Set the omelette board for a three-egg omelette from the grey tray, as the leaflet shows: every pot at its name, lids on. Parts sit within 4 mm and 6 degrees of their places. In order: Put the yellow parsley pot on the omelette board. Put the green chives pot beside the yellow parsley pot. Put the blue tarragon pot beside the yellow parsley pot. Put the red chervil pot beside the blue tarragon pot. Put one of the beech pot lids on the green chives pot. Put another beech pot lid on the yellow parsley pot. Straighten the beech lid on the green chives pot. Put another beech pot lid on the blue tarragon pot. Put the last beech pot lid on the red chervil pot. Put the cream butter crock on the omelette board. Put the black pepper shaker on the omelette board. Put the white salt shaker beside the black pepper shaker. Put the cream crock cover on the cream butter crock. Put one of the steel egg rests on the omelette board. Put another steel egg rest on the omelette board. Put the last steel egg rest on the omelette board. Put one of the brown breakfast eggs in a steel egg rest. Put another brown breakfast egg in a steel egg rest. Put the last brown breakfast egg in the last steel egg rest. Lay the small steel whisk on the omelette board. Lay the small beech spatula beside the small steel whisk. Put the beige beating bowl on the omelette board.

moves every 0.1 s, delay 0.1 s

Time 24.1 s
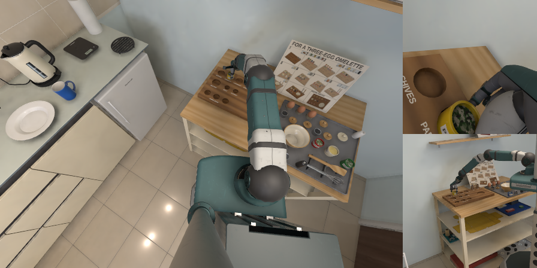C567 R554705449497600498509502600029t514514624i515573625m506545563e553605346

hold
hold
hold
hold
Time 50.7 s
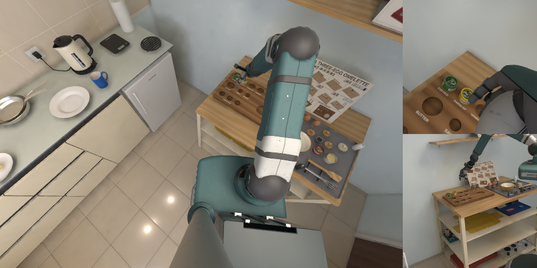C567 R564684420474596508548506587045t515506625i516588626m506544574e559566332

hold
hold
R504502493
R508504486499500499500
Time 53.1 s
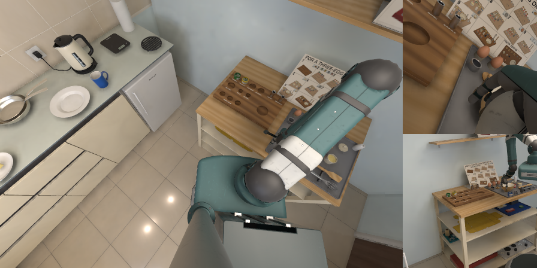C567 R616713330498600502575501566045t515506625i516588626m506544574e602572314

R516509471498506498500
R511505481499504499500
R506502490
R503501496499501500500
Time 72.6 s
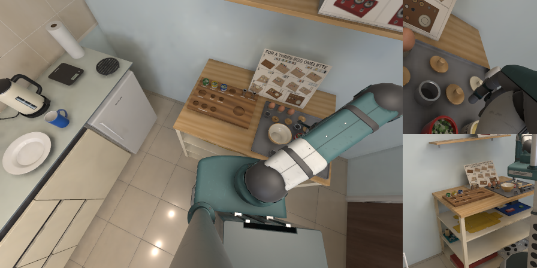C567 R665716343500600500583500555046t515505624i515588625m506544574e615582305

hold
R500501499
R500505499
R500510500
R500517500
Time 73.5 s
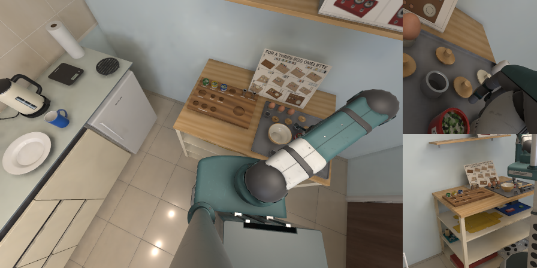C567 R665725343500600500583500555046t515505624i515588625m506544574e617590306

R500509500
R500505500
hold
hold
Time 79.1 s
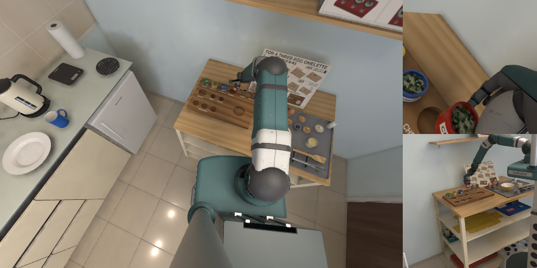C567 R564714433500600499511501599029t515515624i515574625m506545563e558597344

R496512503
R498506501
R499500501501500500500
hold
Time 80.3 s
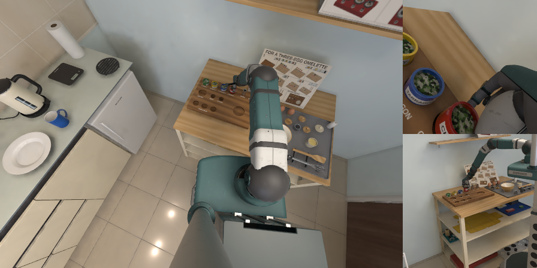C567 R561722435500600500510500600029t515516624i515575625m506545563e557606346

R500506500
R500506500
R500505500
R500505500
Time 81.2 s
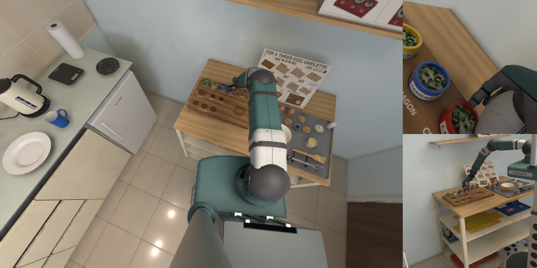C567 R561727436500600500510500600030t515515624i515575626m506545563e557610346

R500500500t500501500i500499500
Rt500498500i500502500
R500499500t500496500i500504500
Rt500493500i500509500m500500502
R501498500t500493500i500509500m500499506
R501494500t500497500i500505500m500500506
R501489499m500500506
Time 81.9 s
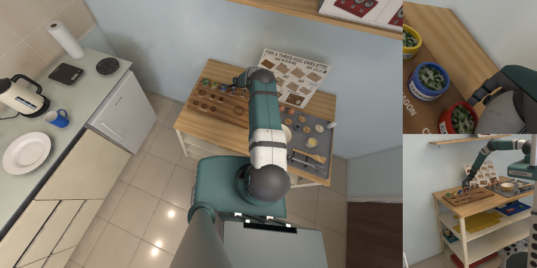C567 R561726435500600500510500600040t515509624i515584626m506544566e557610346

R504480497500500499500m500500505
R511472494501498497500m500499504
R523472487501496494500
R533476481501495491500
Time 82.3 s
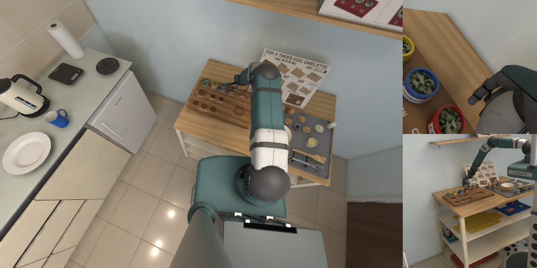C567 R564718434502600501508499600041t515508624i515585626m506544573e558601345

R539479478501494490500m500500501
R541480477501494489500
R541480477501494489500
R541480477500495489500
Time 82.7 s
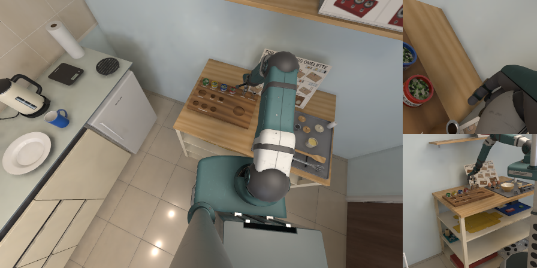C567 R579709426516599504500496600041t515508624i515585626m506543574e565588341

R541481477500495489500
R542481477500495488500
R542481477499495488500
R540482478499496488500
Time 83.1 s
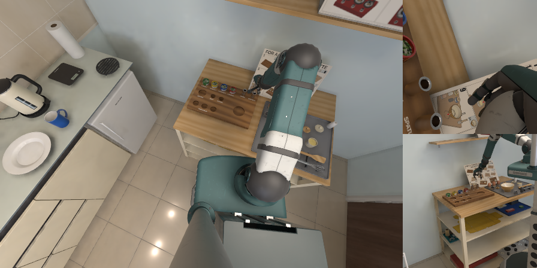C567 R595701417530595507492495600041t515508624i515585626m506543574e572578336

R537484480499496489500
R531487483499497491500
R523490487499498494500
R516493492499499496500
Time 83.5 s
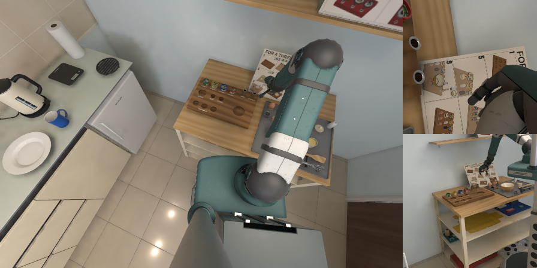C567 R611694409545589509485498599041t515508624i515585626m506543574e578572331

R509497495
hold
hold
hold
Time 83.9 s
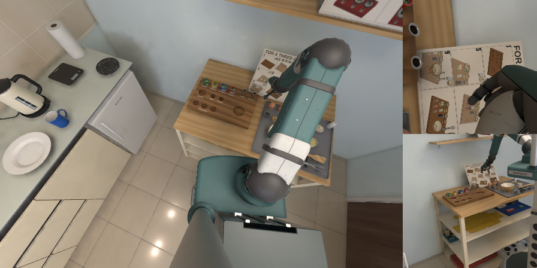C567 R617691406549587508484500599041t515508624i515585626m506543574e579570329

R500502500
R500508500e500508500
R500516500e500516500
R500523500e500522501
R500525500e501524502
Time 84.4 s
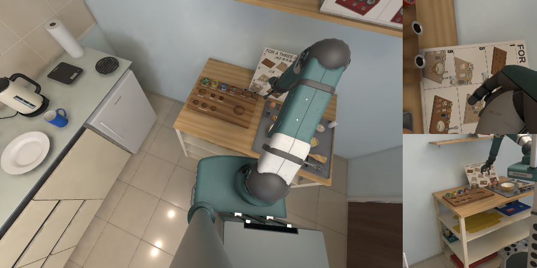C567 R617692406549587508484500599041t515508624i515585626m506543574e579571329

R500523500e500522501
R500521500e500521500
R500519500e500520499
R500521500e500521500
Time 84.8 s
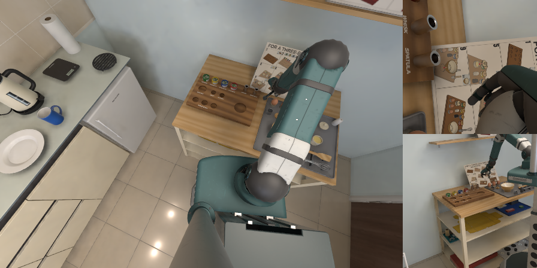C567 R617693406549587508484500599041t515508624i515585626m506543574e579572330

R500520500e500520500
R500514500e499516498
hold
hold
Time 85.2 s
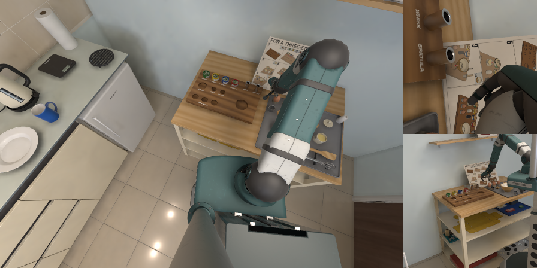C567 R617692406549587508484500599041t515508624i515585626m506543574e579571329

hold
hold
hold
R505500496500501500500t500507500i500494500
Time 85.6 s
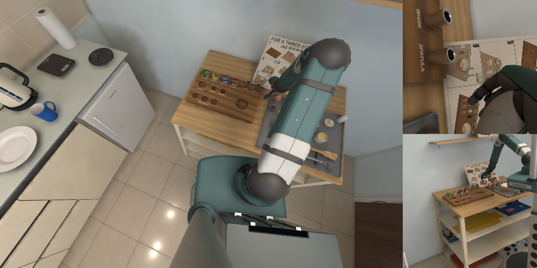C567 R617691406549587508484500599041t515508624i515585626m506543574e579570329

R510500491500503500500t500512500i500489500
R518500485500504500500t500511500i500489500
R524499480500505500500t500509500i500495500
R531499475500507500500t500502500i500495500
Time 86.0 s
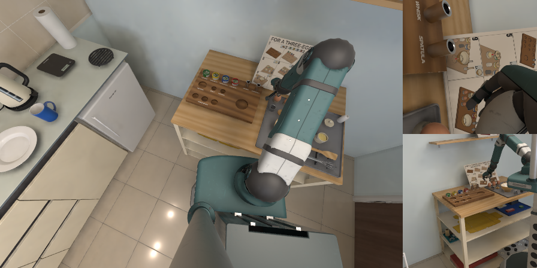C567 R621691402549587507487500599027t515518624i515576626m506543574e581570327

R536499471500508500500t500502500
R538499468500509500500i500495499
R539499467500509500500t501507499i501492499m500500498
R539499468500509500500t500502500i500499500m499500500
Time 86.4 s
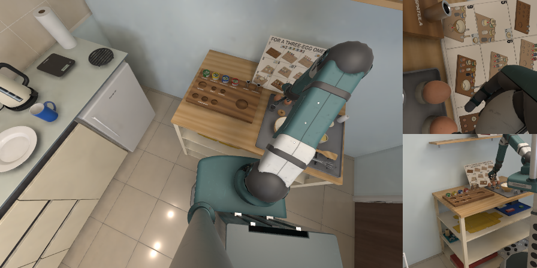C567 R633691392550587502497500600021t515521625i515571626m506543574e588568322

R538502469499509500500i500502500m500500501
R533506472499507500500m500500501
R526510478500506499500
R517512486
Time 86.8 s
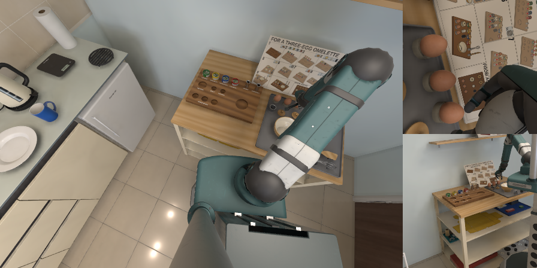C567 R650692378549587494511500599018t515524624i515570625m506543574e596568317

R509512492500502500500
R504507497
hold
hold
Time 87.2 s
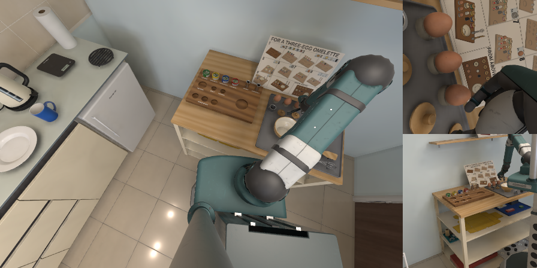C567 R655696374549587493515500599018t515523625i515570625m506543574e599572317

hold
R500505500
R499511500
R499518500
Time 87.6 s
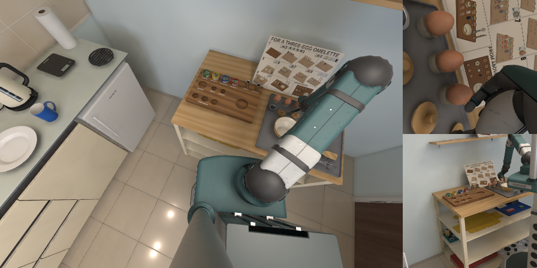C567 R655698374549587493515500599018t515523625i515570625m506543574e599572317

R499522500
R500522500
R500519500
R500515500
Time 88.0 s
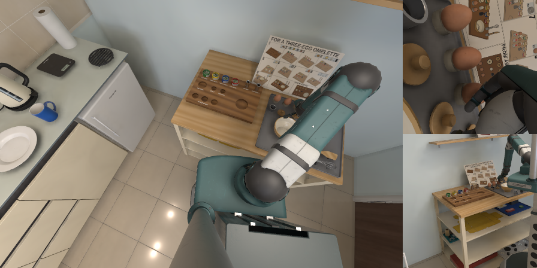C567 R655706374549587493515500599018t515523625i515570625m506543574e601579319

R500509500
R499504500
hold
hold
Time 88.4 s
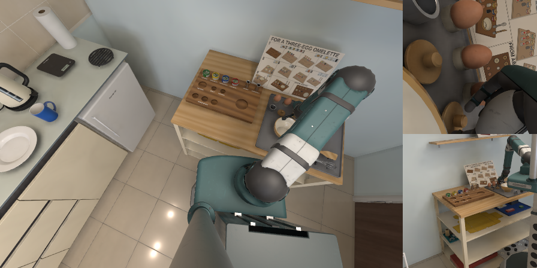C567 R655710374549587493515500599018t515523625i515570625m506543574e602583320

hold
Rt500506500i500496500
R500500500
Rt500506500i500496500
Rt500505500i500496500
Rt500504500i500496500
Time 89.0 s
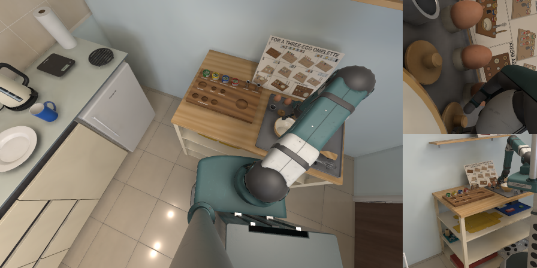C567 R654710374549587493515500599012t515528625i516567625m506543574e602583320

Rt500505500i500496500
Rt500505500i500496500
Rt500505500i500496500
Rt500502499i500498499
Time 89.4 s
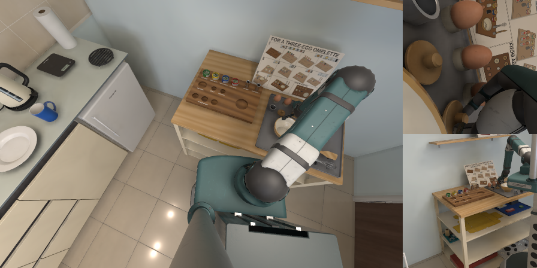C567 R654710374549587493515500599004t515534625i516563625m506543574e602583320

Rt500507498i501493498m500500498
Rt501511496i502489496m500500497
Rt501513495i502488496m500500497
Rt501513495i502488496m500500497
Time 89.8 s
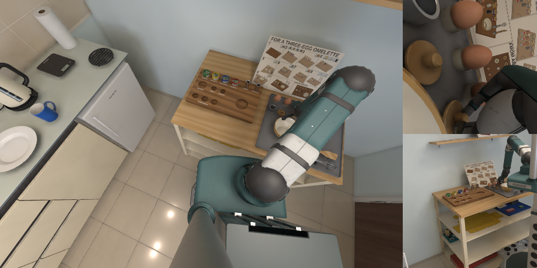C567 R654710374549587493515500599002t515535625i516561625m506543573e602583320

Rt501513496m500500497
Rm500500497
Rm500500497
hold
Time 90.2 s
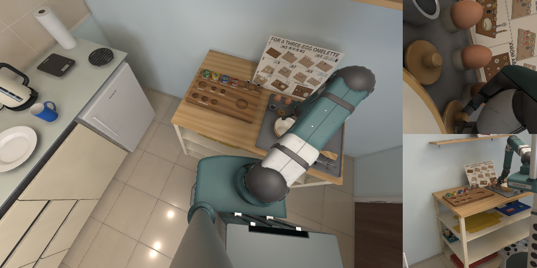C567 R654710374549587493515500599002t515536624i516561625m506544568e602583320

R500497500m500500497
R500490500
R497480502m500500497
R491471505500499500500
R480468511500496500500
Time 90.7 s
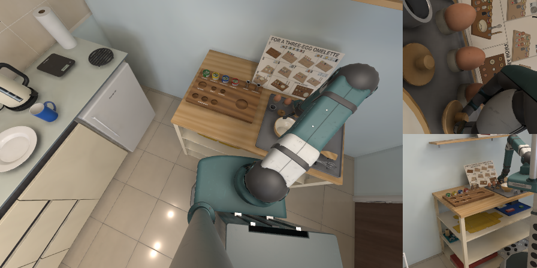C567 R654705374549587493515500599002t515536624i516561625m507544565e601579320

R467473518500493500500m500501499
R459478523500491500500
R456480524500491500500
R455481525500490500500
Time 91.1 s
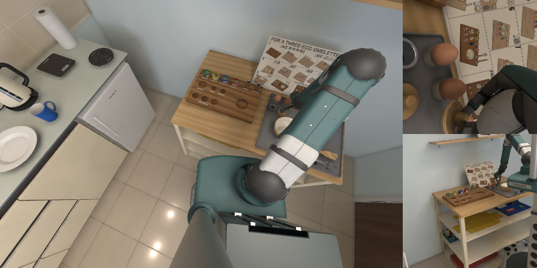C567 R642694381550587498506499600002t515536624i516561625m507544563e593569320

R455483526500490500500
R453486526500490501500
R452490526499490501500
R452492527500490500500
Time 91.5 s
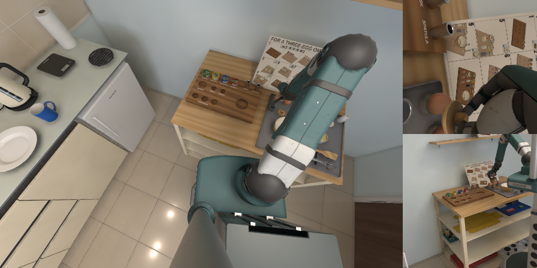C567 R623686392550587505491499600002t515536624i516561625m507545563e582562322

R451495527500489500500
R451497527500490500500
R451499527500490500500
R450500527500490500500
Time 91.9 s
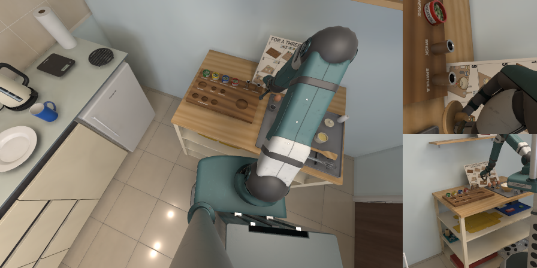C567 R603684403548587512476500597002t515536624i516561625m507545563e572561326

R450502527500490500500
R450503527500490501500
R451504527500491501500
R451504526501491500500
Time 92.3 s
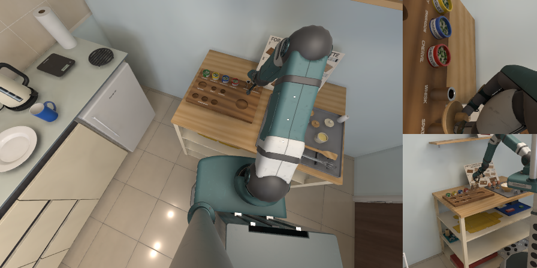C567 R582685415546587519462500592002t515536624i516561625m507545563e562564330

R451505527501491500500
R451506526500491500500t502513496
R451506526500491500500
R451506526501492500500
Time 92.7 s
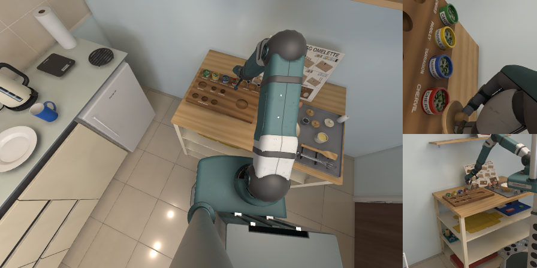C567 R562687426543587525450500587002t515536624i516561625m507545563e553570335

R451506526501492501500
R451506526500492500500
R451506526500492500500
R451506526501493501500
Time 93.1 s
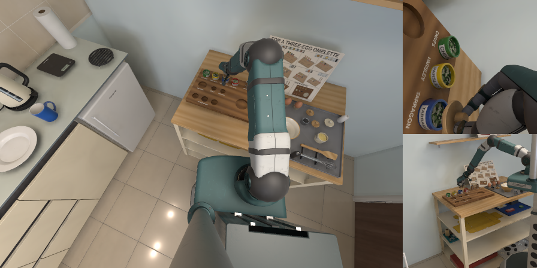C567 R542689437540587530440500580002t516536624i516561625m507545563e544579339

R451506526501493501500
R454505524500494500500
R459505522500494500500
R467504517501496500500
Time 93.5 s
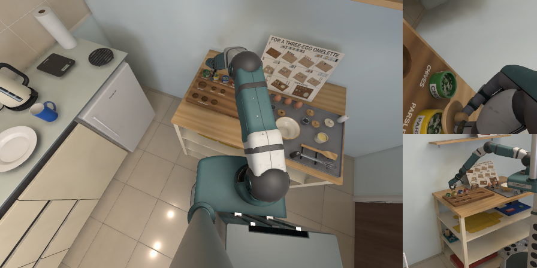C567 R522692449537587533432501573002t516536624i516561625m507545563e536591343

R477503512501497500500
R486501506
R494500502
hold
